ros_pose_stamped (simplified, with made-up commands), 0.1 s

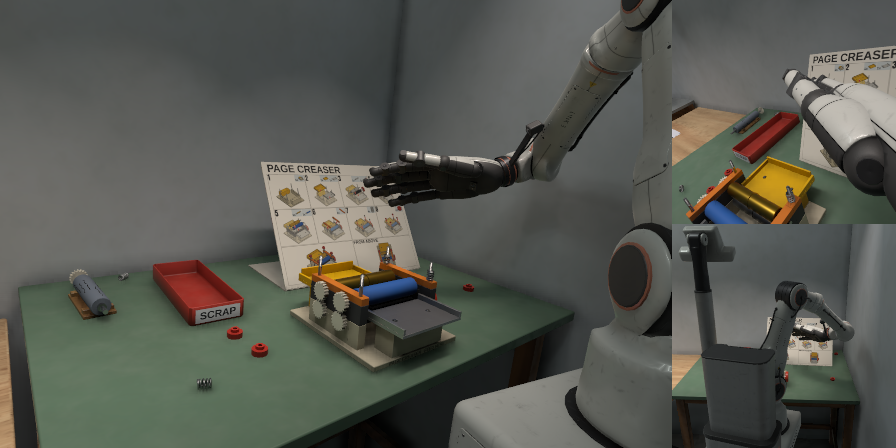R 487 13 214, -31 74 -59, 85 50 18, 41, tips 76 149 106, 38 204 137, 6 218 145, -25 206 138, -57 174 121. Base. Camera -150 534 335, 87 -45 -20, -44 -89 8
pose: {position: {x: 0.4871, y: 0.0132, z: 0.2143}, orientation: {x: -0.407, y: -0.793, z: -0.291, w: 0.347}}
gripper: {position: 0.0406}
thumb: {thumb_x: 0.0758, thumb_y: 0.1488, thumb_z: 0.1058}
index: {index_x: 0.0376, index_y: 0.2038, index_z: 0.1371}
middle: {middle_x: 0.0059, middle_y: 0.2175, middle_z: 0.1448}
ring: {ring_x: -0.0249, ring_y: 0.2060, ring_z: 0.1380}
little: {little_x: -0.0566, little_y: 0.1745, little_z: 0.1210}
base: {forward: 0.0000, left: 0.0000, turn_left: 0.000}

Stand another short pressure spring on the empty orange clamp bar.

pose: {position: {x: 0.4847, y: -0.0007, z: 0.2257}, orientation: {x: -0.402, y: -0.830, z: -0.257, w: 0.287}}
gripper: {position: 0.0416}
thumb: {thumb_x: 0.0787, thumb_y: 0.1478, thumb_z: 0.1058}
index: {index_x: 0.0377, index_y: 0.2041, index_z: 0.1377}
middle: {middle_x: 0.0062, middle_y: 0.2174, middle_z: 0.1449}
ring: {ring_x: -0.0249, ring_y: 0.2062, ring_z: 0.1378}
little: {little_x: -0.0566, little_y: 0.1747, little_z: 0.1208}
base: {forward: -0.0001, left: 0.0001, turn_left: 0.000}
